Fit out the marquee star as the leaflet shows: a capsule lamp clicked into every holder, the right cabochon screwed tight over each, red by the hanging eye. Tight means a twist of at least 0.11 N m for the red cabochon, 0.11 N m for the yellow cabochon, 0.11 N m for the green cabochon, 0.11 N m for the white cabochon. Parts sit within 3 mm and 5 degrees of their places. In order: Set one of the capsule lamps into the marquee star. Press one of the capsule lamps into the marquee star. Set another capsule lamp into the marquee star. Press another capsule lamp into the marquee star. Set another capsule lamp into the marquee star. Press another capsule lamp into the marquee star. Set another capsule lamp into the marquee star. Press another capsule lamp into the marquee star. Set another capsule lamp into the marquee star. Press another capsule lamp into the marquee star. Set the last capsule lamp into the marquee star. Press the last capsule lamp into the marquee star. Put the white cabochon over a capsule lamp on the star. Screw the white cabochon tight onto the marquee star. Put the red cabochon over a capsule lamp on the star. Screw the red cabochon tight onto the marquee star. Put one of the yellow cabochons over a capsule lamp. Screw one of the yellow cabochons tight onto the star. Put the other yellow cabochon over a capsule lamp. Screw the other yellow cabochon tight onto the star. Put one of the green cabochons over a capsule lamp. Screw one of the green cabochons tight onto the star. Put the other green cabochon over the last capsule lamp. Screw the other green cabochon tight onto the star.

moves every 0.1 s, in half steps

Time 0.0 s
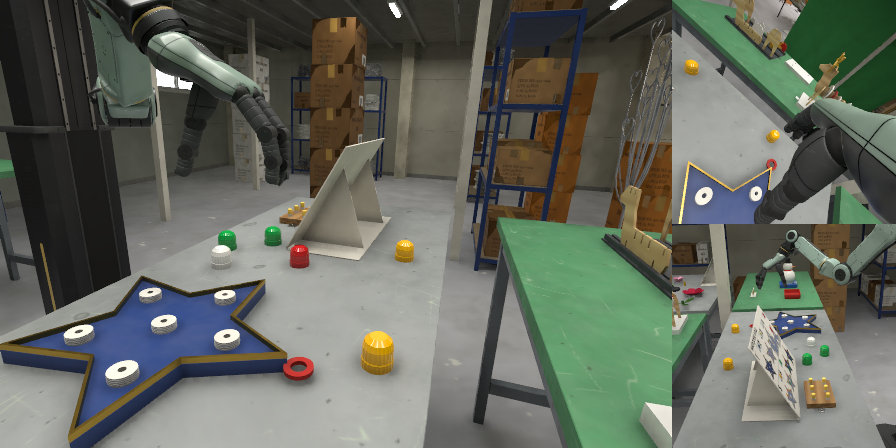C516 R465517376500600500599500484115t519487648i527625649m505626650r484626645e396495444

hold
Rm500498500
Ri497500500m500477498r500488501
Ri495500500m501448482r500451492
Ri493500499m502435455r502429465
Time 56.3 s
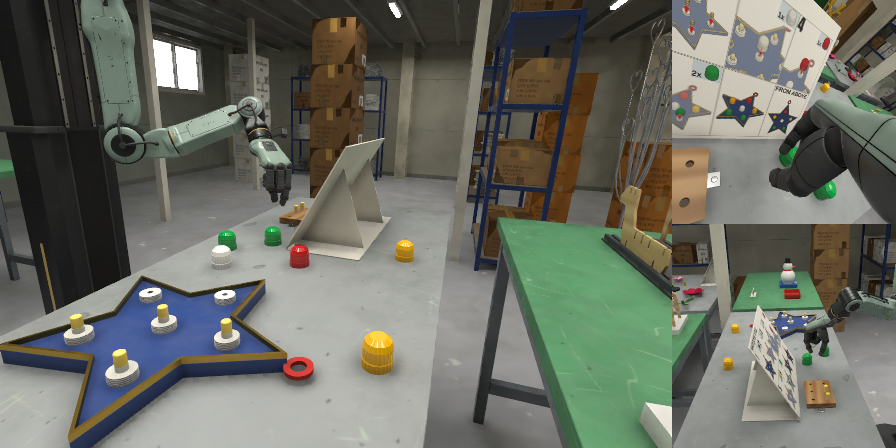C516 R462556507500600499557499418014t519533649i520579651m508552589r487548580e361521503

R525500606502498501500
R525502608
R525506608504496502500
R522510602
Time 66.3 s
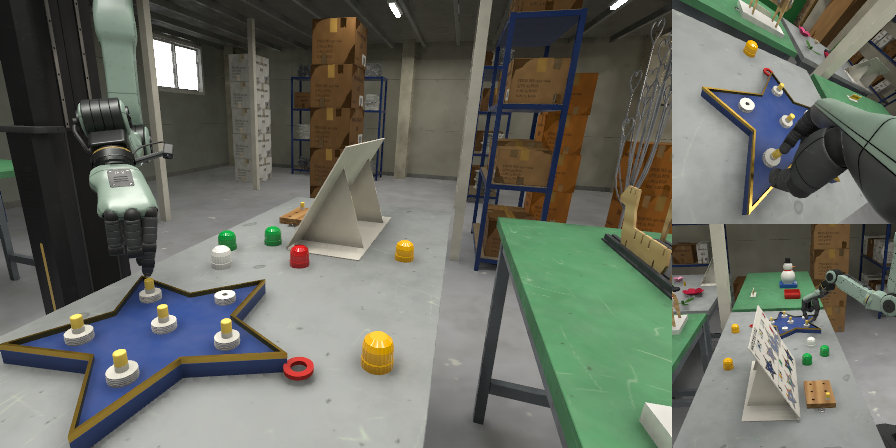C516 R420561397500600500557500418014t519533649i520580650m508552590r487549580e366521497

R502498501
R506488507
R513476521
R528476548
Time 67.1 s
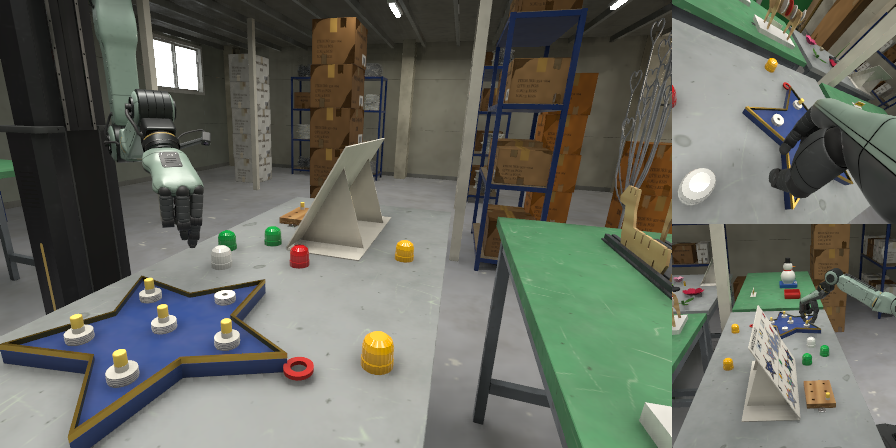C516 R433556420500600499557499418014t519533649i520579650m508552590r487549580e361521507

R553500591503498499500
R553500591503496499500
R553500591
R552502593
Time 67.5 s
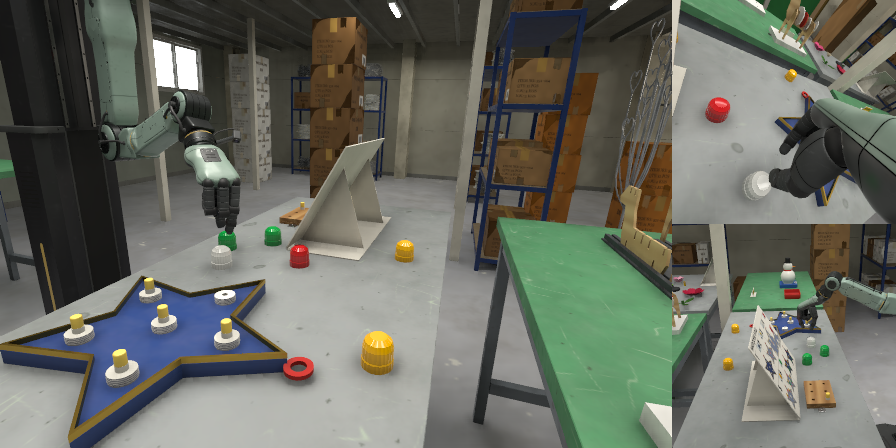C516 R444555441500600499558500419014t519533649i520579650m508552590r487549580e355520510

R553502591503496499500
R550500592
R548500594
R544502596503496499500
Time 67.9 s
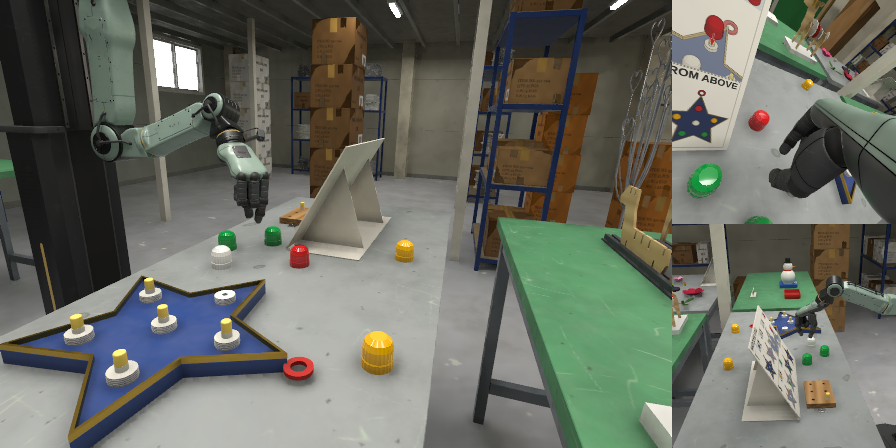C516 R455555462500600499560499420014t519533649i520579650m508552590r487549580e353520507

R541502599
R537500600
R534500601502496501500
R531502602
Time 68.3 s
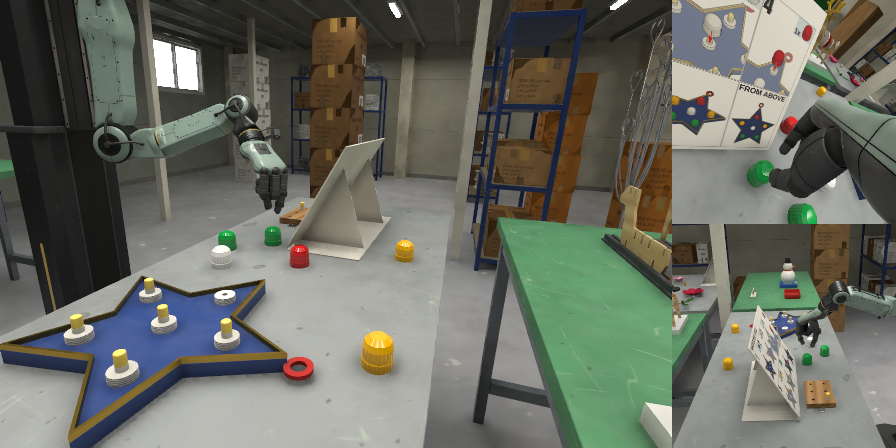C516 R462556485500600499562499421014t519533649i520579650m508552590r487549580e356521503

R529502603
R524500603502498501500
R522500604502496501500
R519502605504496502500
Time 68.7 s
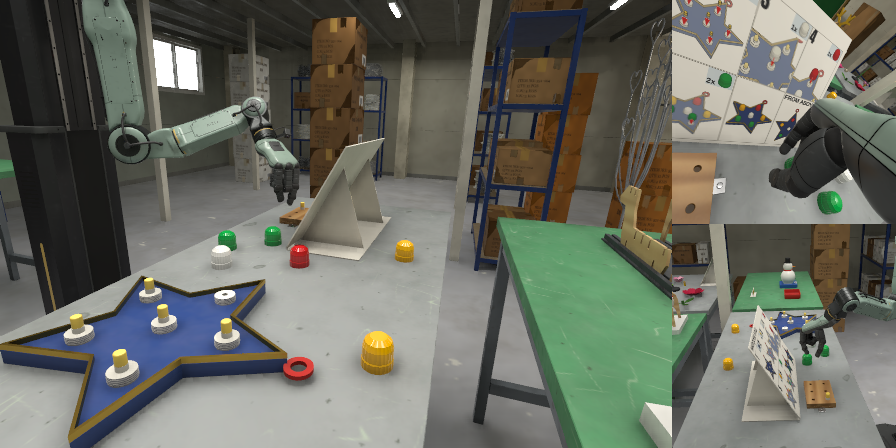C516 R467556508500600498563498422014t519533649i520579650m508552590r487549580e364521504

R519500605
R519500605504498502500
R519502605502496501500
R519502605
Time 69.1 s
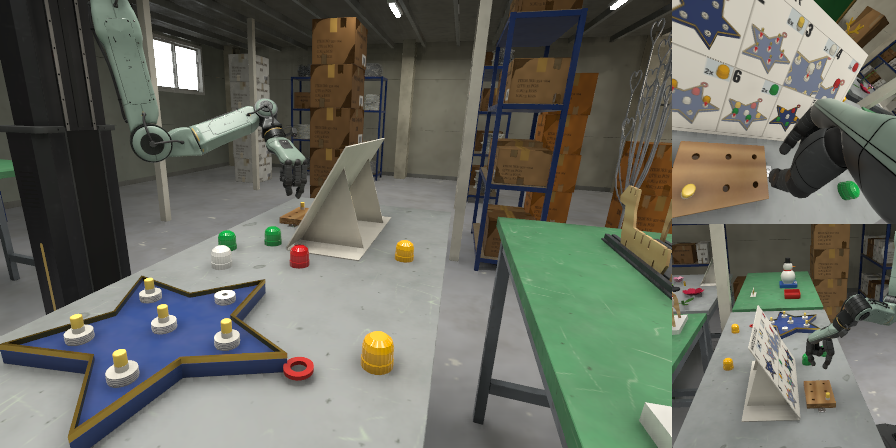C516 R470556532501600499564499423014t519533649i520579650m508552590r487549580e374520509

R519504605
R519512599504498502500
R517518589
R512522564
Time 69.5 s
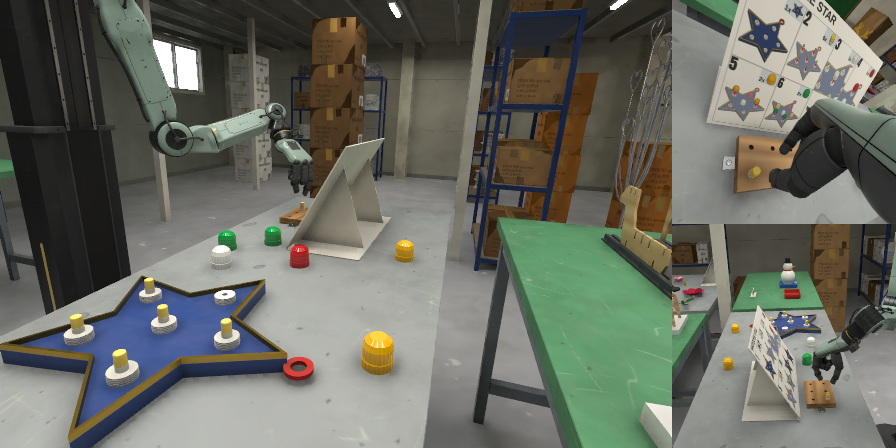C516 R473559553500600499565499424014t519533649i520579650m508552590r487549580e384518520

R506524537
R502516516
hold
R501500498
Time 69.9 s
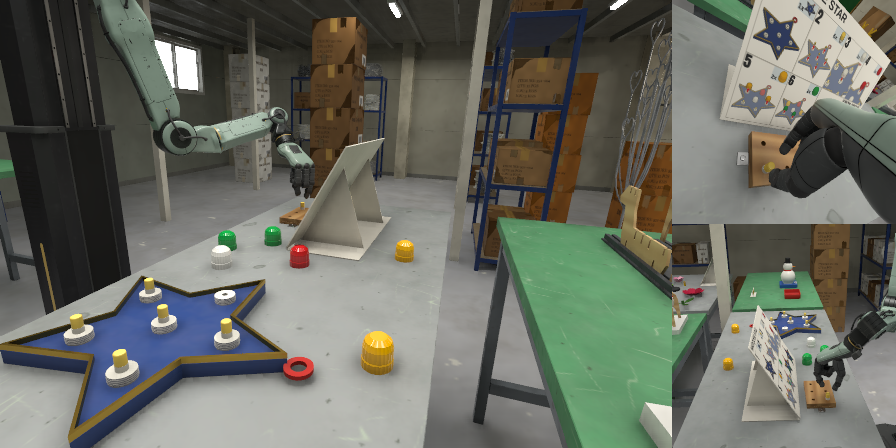C516 R474562556500600500565500424014t519533649i520579650m508552590r487549580e386517522

hold
R500504500
R500518500
R500532500t500501500i500498500
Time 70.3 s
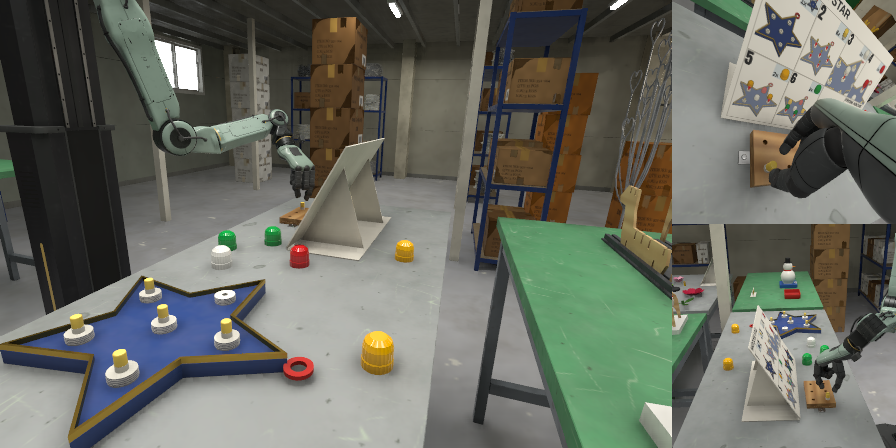C516 R474565556500600500565500424014t519533649i520579650m508552590r487549580e385517522

R501536498t500502500m500500499
R501532498t500506499i501494499m500500497r500500498
R500522500t500502500i500497500m500501500r500500501
R500510500t500504500i501495500m500500501r500500501
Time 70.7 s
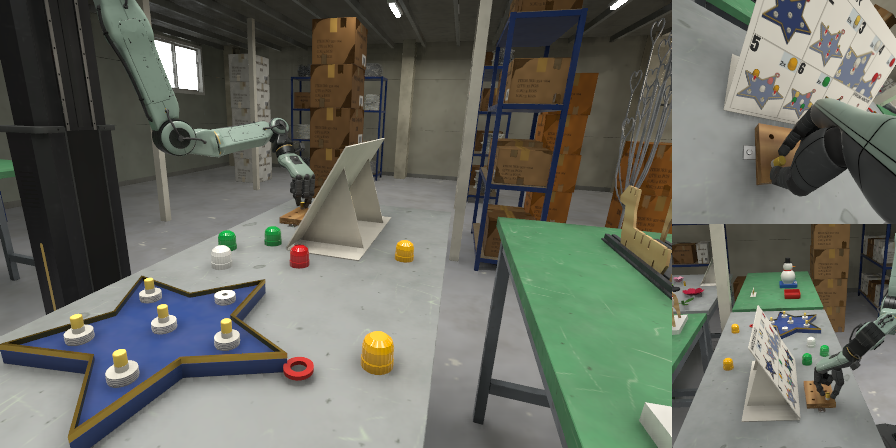C516 R474571556500600500565500424008t520537648i521575650m508552588r487548579e385517521

R500504500r500500501
Rt500503500i501495500
Rt500504500i500496500
R500498500i500496500
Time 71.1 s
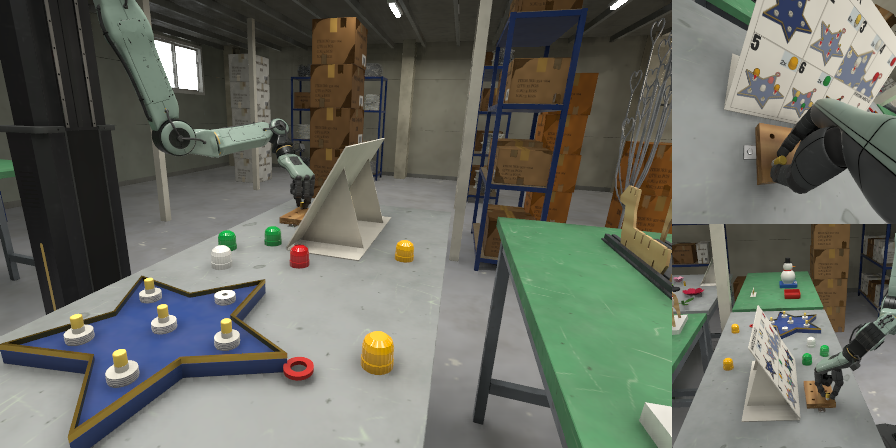C516 R474571556500600500565500424003t520540649i521571650m508552590r487549580e385517521

Rt500499500i500499500
Rt500502499i501496499m500500499r500500499
R500496500t500507498i501492497m500500496r500500497
R500480500t501510497i502491497r500500496
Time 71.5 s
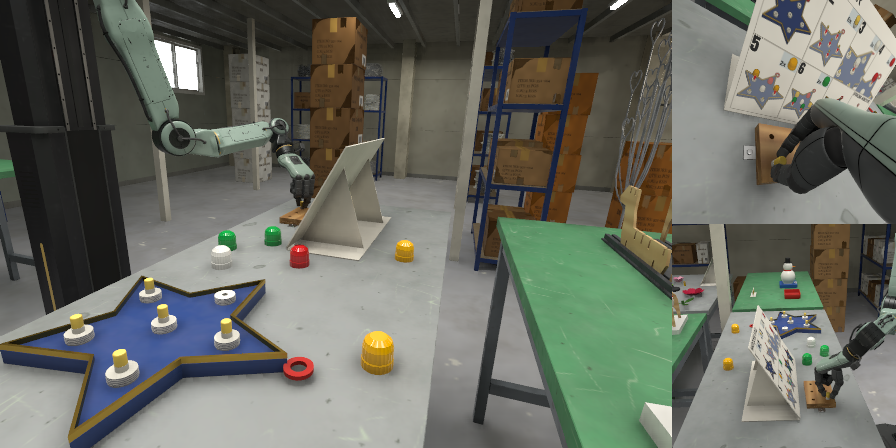C516 R474570556500600500565500424002t519540648i522569650m508552587r487549578e385517521

R500462496i501492497m500500496
R497444475t501510497i501492497m500500496r500500497
R493434449i501491497m500500496r500500497
R488446424t501509498m500500496r500500497
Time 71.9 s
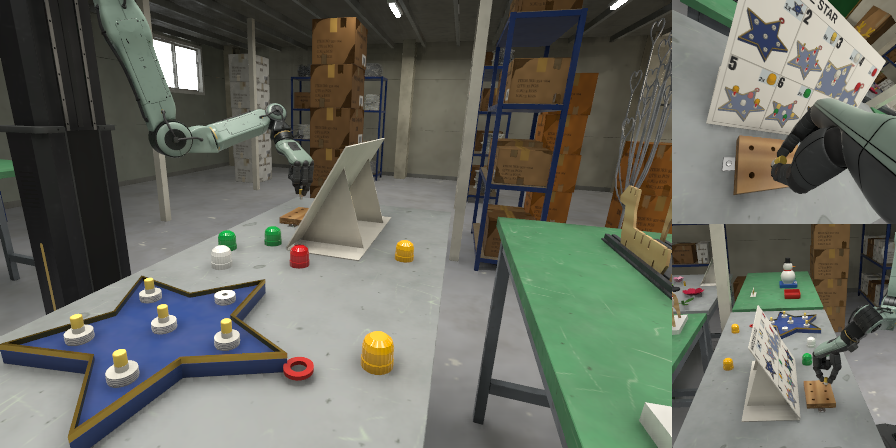C516 R473557548500600501565500424001t519541648i522569650m508552583r487549574e383518519

R486466403m500500496r500501497
R487482395m500500496r500501497
R486492392
R486498392m500501497r500501497
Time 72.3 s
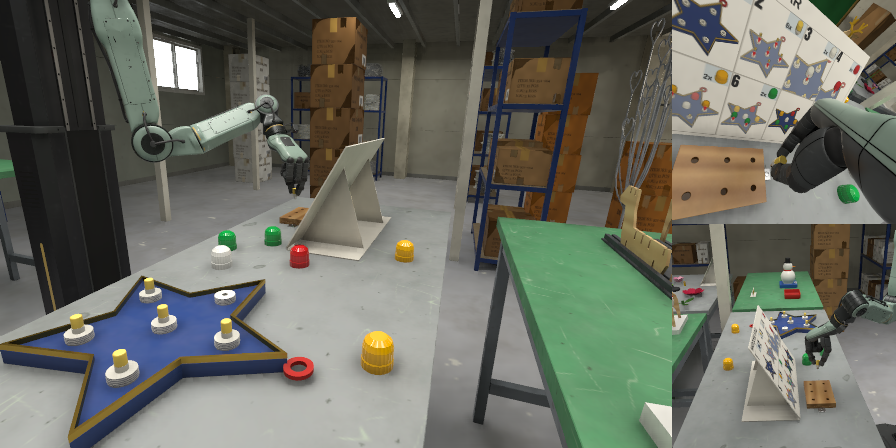C516 R471554525500600501565501424001t519541648i522569650m508553578r487550571e375520509

R486500392
R486500392
R486500392m500501499r500501498
R486502392
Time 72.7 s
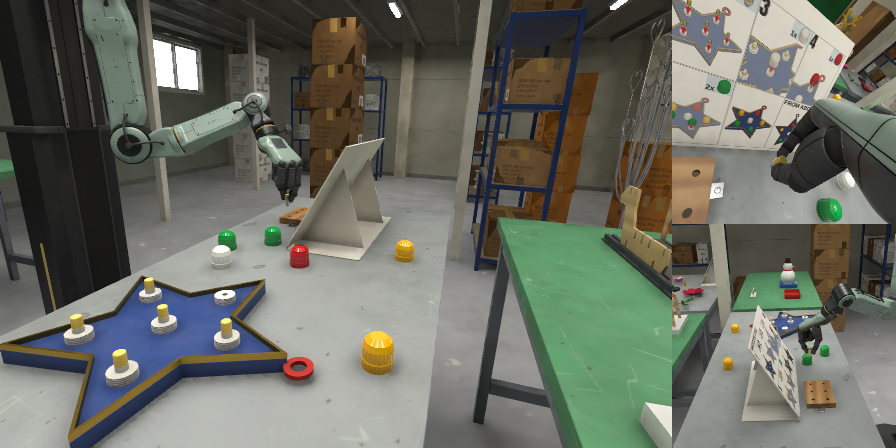C516 R468554501499600501565501424002t519541648i522569650m508554576r487551568e365521504

R484502394
R484500392
R486500392496502498500
R486500392
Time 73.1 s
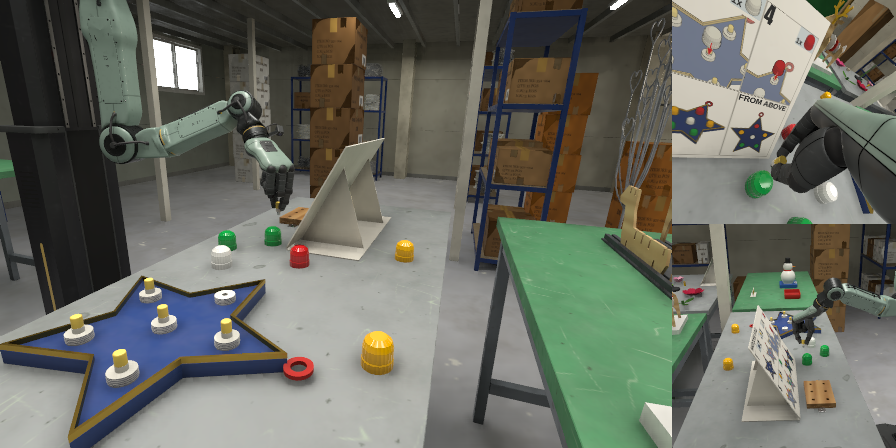C516 R465554477500600501565501424002t519541648i522569650m508554576r487551567e360521504

R486502392
R486502392
R487500391498502499500
R487500391
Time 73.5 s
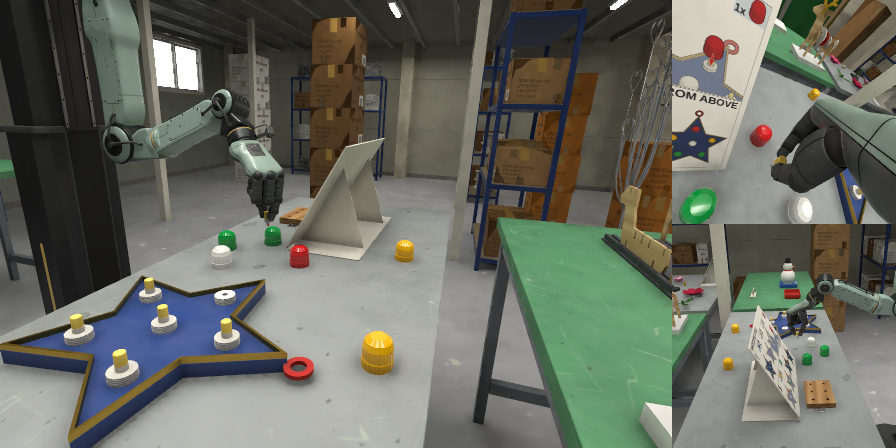C516 R462554453500600501564501423002t519541648i522569650m508554576r487551567e362521504

R487500391
R486500392
R486500392
R487500391
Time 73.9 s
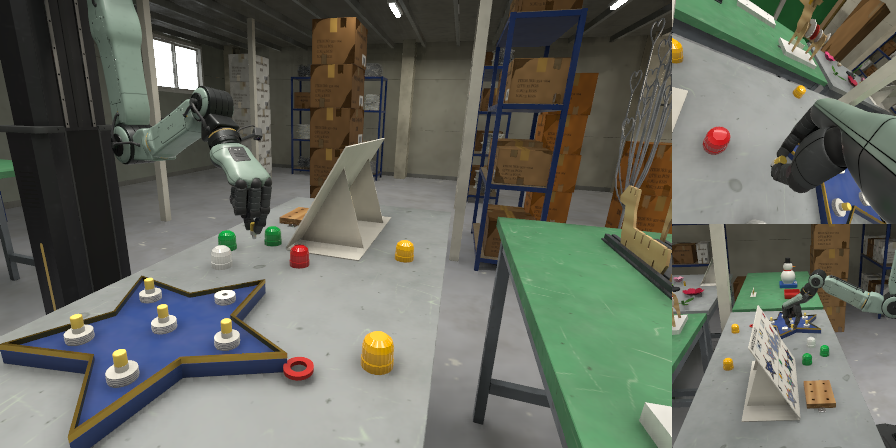C516 R459554429500600501564501423002t519541648i522569650m508554576r487551567e369521499

R487500391
R486502392
R488506393
R489510396497502501500
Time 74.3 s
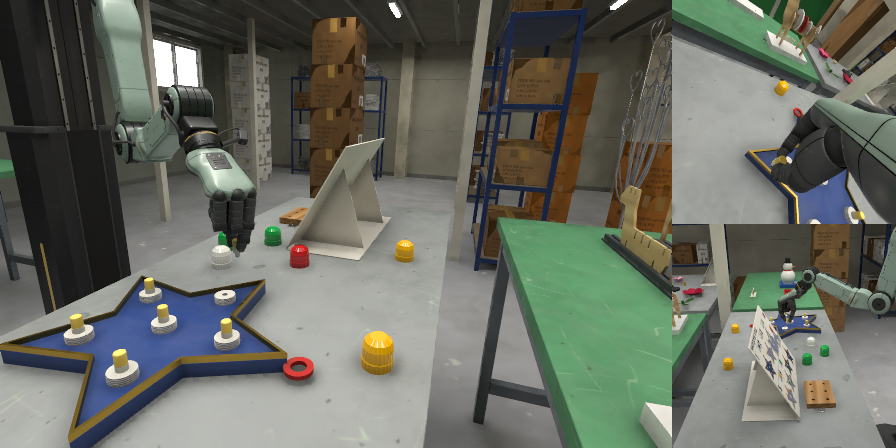C516 R457555405500600501564501423002t519541648i522569650m508554576r487551567e377519488

R487516406
R492522432
R495524459
R498516484
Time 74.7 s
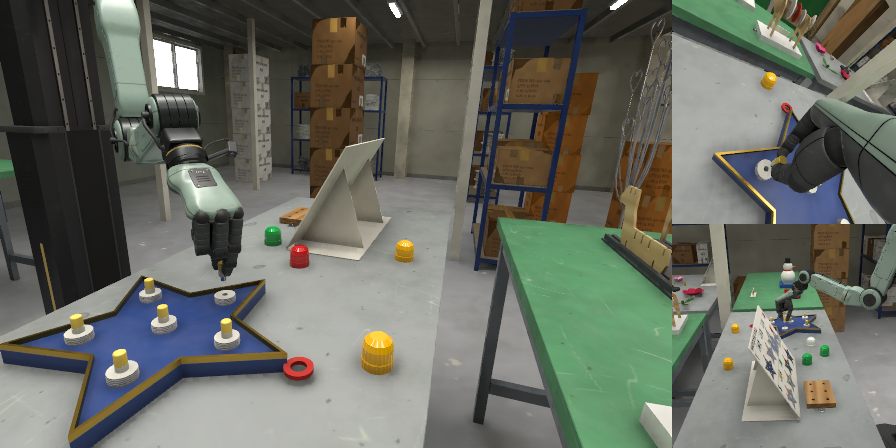C516 R455559391500600501564501423002t519541648i522569650m508554576r487551567e381517479

hold
hold
hold
R503516499
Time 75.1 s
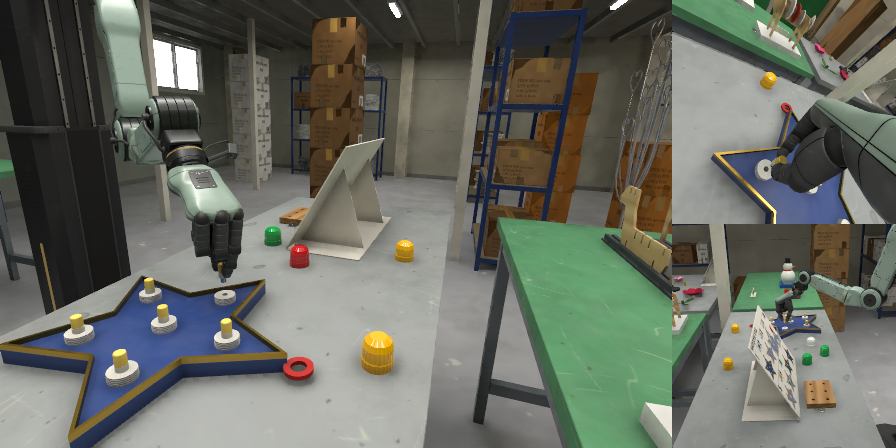C516 R455560391500600500564500423002t519541648i522569650m508554576r487551567e381517480

R503528499
R500526500
R500518500
R500514500
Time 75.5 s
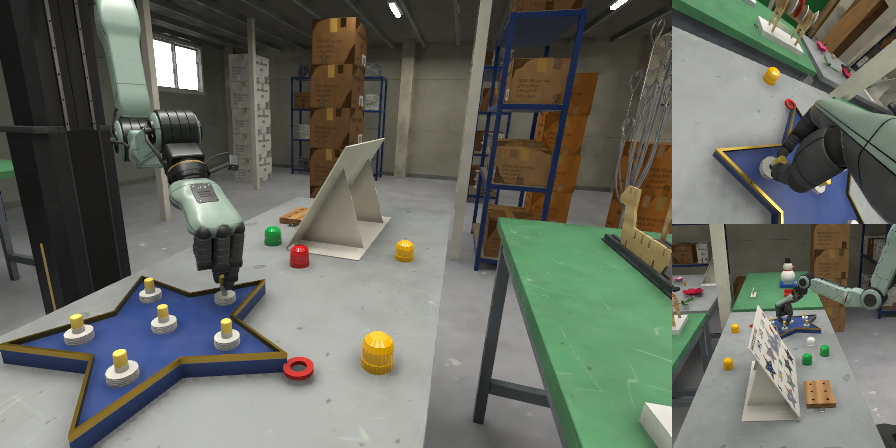C516 R455565391500600500564500423002t519541648i522569650m508554576r487551567e381517480

R499512502
R499508502
hold
hold
R500502500t501507498i501493498
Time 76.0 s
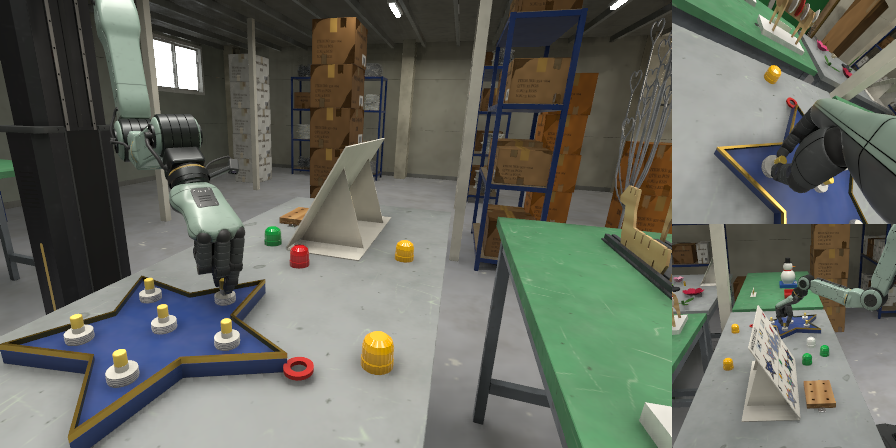C516 R455567391500600500564500423002t519541648i522569650m508554576r487551567e381517480

R500504500t500502499i500498499
Rt500499500i500501500
hold
Rt500499500i500501500
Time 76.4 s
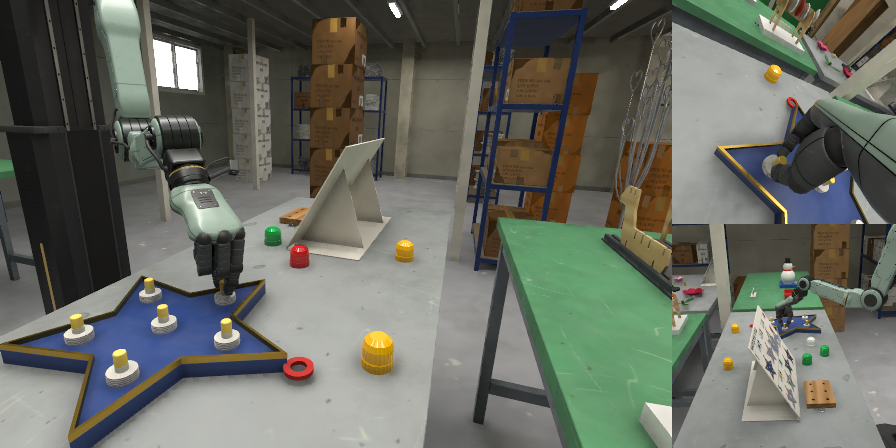C516 R455567391500600500564500423004t519539648i521571650m508554576r487551567e381517480

Rt500499500i500501500
Rt500497500i499503500
hold
Ri499503500m500500502r500499503
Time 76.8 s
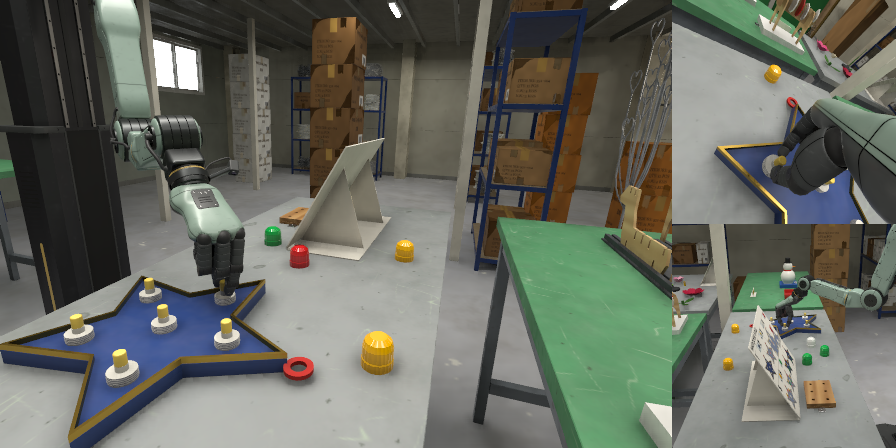C516 R455567391500600500564500423008t519537648i521573650m508554576r487551567e381517480

R500496500i500502500m500498508r500499506
R499480502t500497500i499505500m500499505r500499506
R497462503m500499508r500499507
R491466511m499500506r500499506
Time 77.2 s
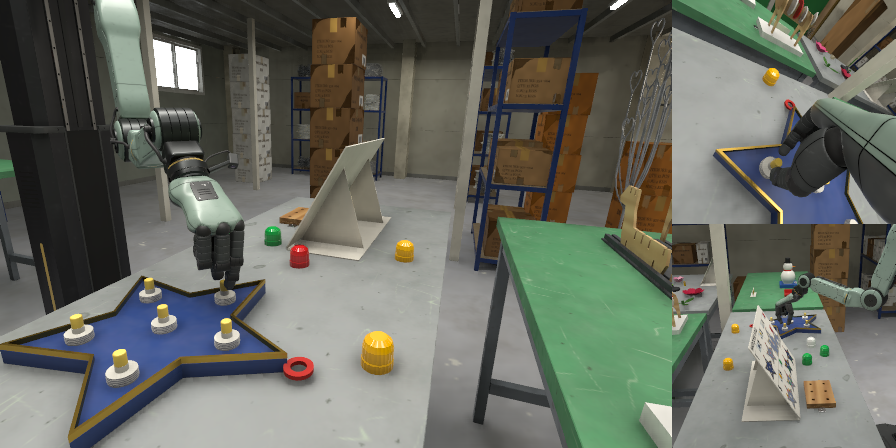C516 R455563392500600500564500423012t519534648i521577650m508553583r487550574e381517480

R484478522i500502500m499500506r500499505
R484494524r500499503
R487506516m500500502
R492518510r500500501
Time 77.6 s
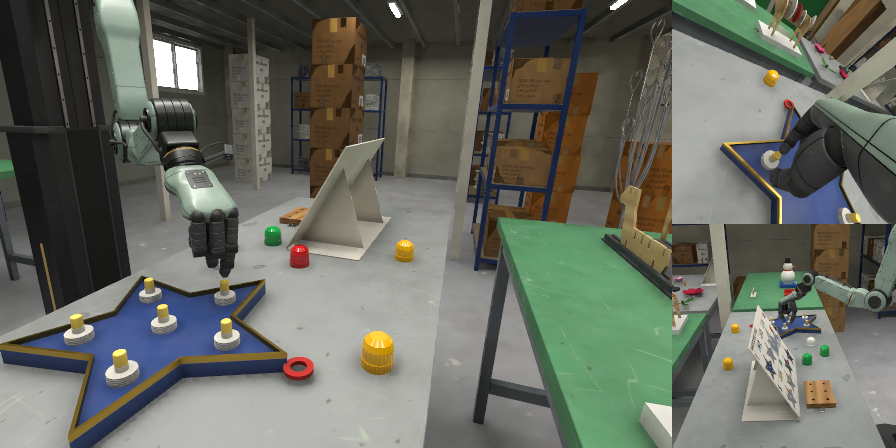C516 R452561396500600499564500423014t519534648i521580650m508553588r487548579e378518484

R497526501
R501528498
R498532504
R496534505i499503501
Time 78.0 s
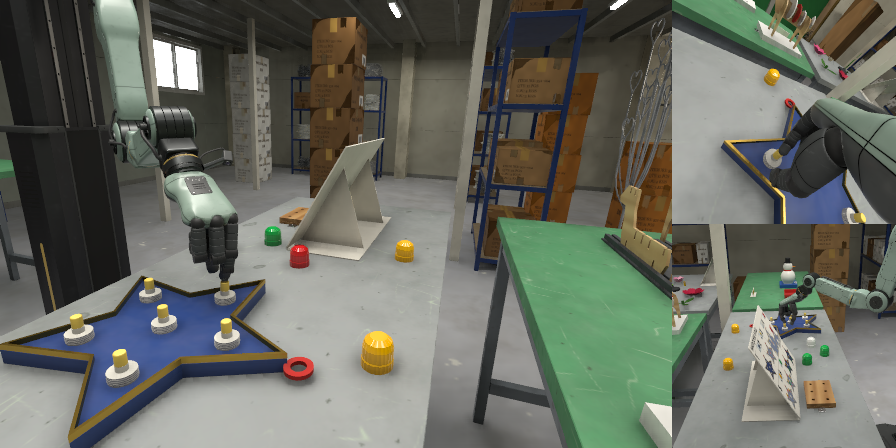C516 R452563396502600498564497423012t519534648i521576649m508552589r487549580e377518485

R496528505i499504501
R496508505i499505502
R496490505i499506502
R499488502i499504502
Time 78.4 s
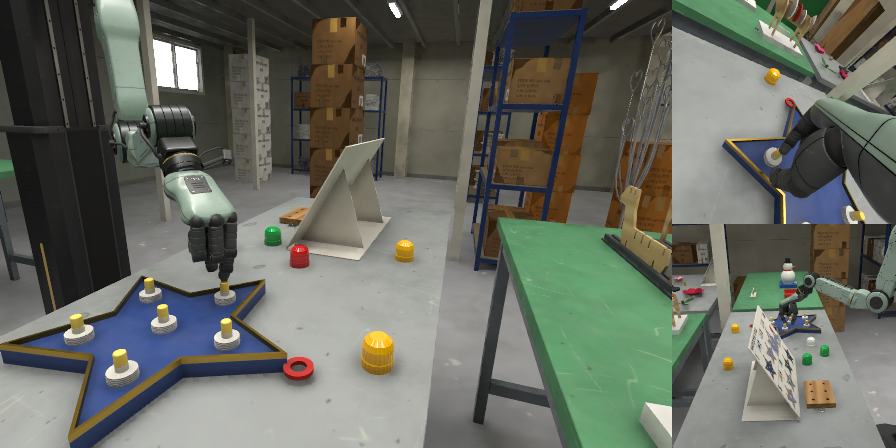C516 R451562396501600499564499423014t519533648i520580650m508552589r487549580e377519485

R500490500i499501500
Ri500498499
hold
R500498500t500498500i500500499
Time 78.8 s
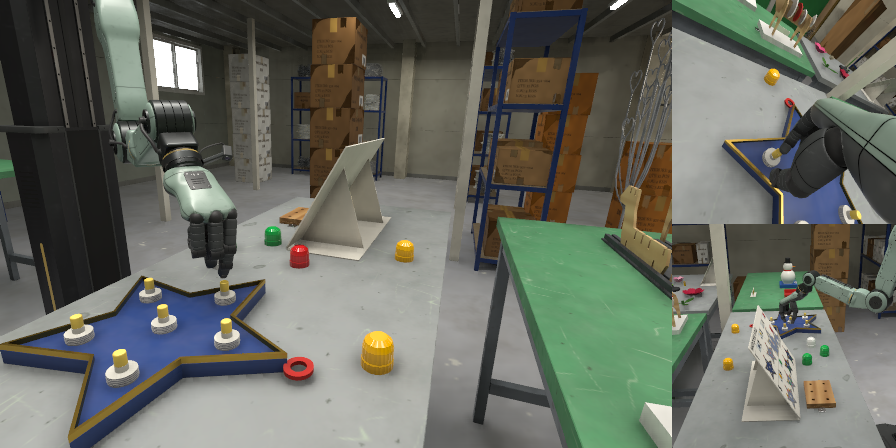C516 R451561397500600500564500423014t519533648i520580650m508553589r487549580e377518485

R500486506500496500500t500495500i499504500
R496472520500492500500t500491500i499508500
R488470545500482500500t500489500i499511500
R480480570502470501500t501489500i500512500
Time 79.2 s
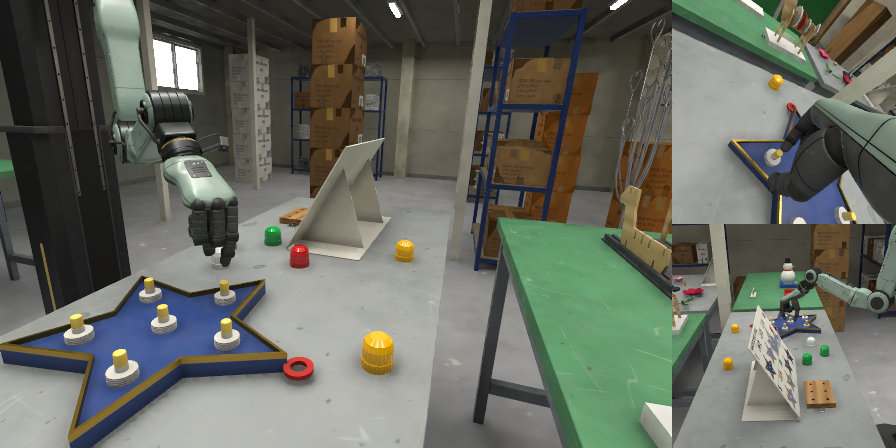C516 R450556401500600499569500428025t519525648i520587650m508553589r487549580e375519487

R479488576502464501500t501491500i500509500
R481494572500464500500
R483500567503464499500
R483502567503462499500
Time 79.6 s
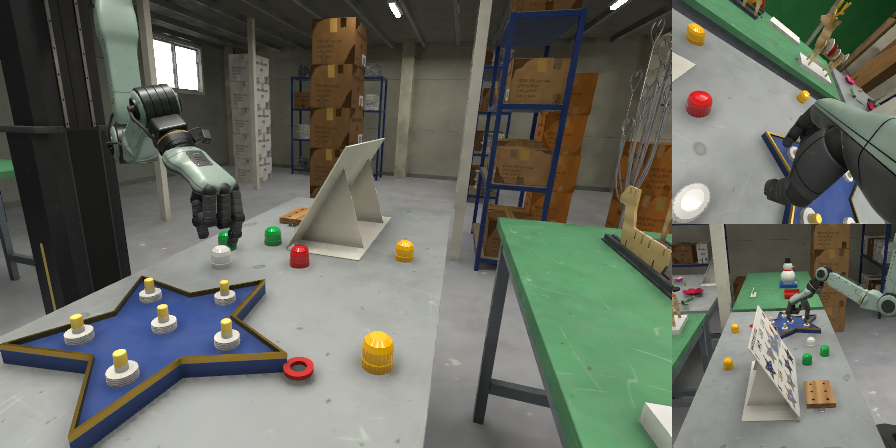C516 R445554418500600499586499449038t520517648i520595650m508553589r487549580e369521496

R482504568502462501500
R482506570502464501500
R481510572502464501500
R482518570502466501500
